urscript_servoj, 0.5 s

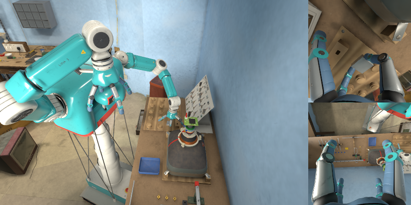R joints 134 68 -86 86 133 -114 -7, 365 -245 1418, 0 0 -100, 48 88 1, 126, tips 0 -73 123, 72 0 123, 0 72 123, -72 0 123. L joints 43 57 -74 92 -110 65 -30, 392 332 780, -8 -2 -100, 25 -97 0, 35, tips 0 24 122, 90 0 113, 0 -24 122, -90 0 114. Torso joints 534. Base. Camera 706 -630 1806, -33 70 -63, 91 42 -1
servoj([2.3301, 1.1819, -1.4942, 1.5067, 2.3154, -1.9868, -0.1309]) # right
rq_move(0) # right
set_thumb([0.000, -0.073, 0.123]) # right
set_index([0.072, 0.000, 0.123]) # right
set_middle([0.000, 0.072, 0.123]) # right
set_ring([-0.072, 0.000, 0.123]) # right
servoj([0.7557, 0.9882, -1.2858, 1.6030, -1.9192, 1.1413, -0.5204]) # left
rq_move(185) # left
set_thumb([0.000, 0.024, 0.122]) # left
set_index([0.090, 0.000, 0.113]) # left
set_middle([0.000, -0.024, 0.122]) # left
set_ring([-0.090, 0.000, 0.114]) # left
set_torso([0.534])
set_base([0.000, 0.000, 0.0000])

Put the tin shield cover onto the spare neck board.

servoj([0.9909, 1.0996, -1.2212, 1.8241, -1.7478, 1.3803, -0.8125]) # left
rq_move(215) # left
set_thumb([0.000, 0.016, 0.119]) # left
set_index([0.079, 0.000, 0.120]) # left
set_middle([0.000, -0.013, 0.118]) # left
set_ring([-0.081, 0.000, 0.120]) # left
set_base([0.000, 0.000, -0.0001])
